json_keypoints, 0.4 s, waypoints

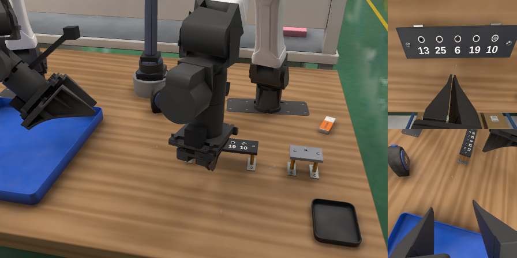R 269 -65 100, -2 69 -72, 91 32 27, 75. L 355 183 41, 10 -3 -99, 31 95 1, 4. Camera 892 211 469, -83 -9 -55, -11 99 0
{"right": {"points": [272.3, -148.1, 186.8, 226.2, -80.3, 87.2, 312.5, -50.2, 113.0]}, "left": {"points": [343.2, 185.8, 160.8, 358.7, 194.0, 41.5, 351.5, 171.6, 41.4]}}

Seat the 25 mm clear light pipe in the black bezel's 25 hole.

{"right": {"points": [272.2, -148.1, 186.9, 226.1, -80.3, 87.2, 312.4, -50.1, 113.0]}, "left": {"points": [327.2, 171.5, 159.8, 343.2, 183.0, 40.9, 341.1, 159.9, 40.6]}}
